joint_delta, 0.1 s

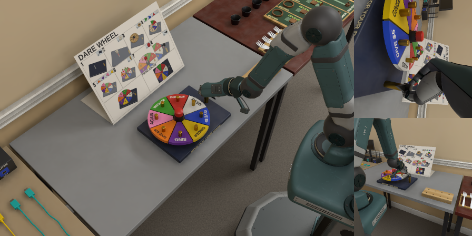R joints 9 22 140 -39 -57, 542 -95 96, 42 -58 -70, 84 55 5, 8, tips 15 30 124, 15 62 125, 7 45 63. Torso joints 566. Base. Camera 158 861 1224, 29 -55 -78, -88 -47 -1

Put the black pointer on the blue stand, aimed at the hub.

R500503500496500492t502520493i503480492m500500500 B500500500
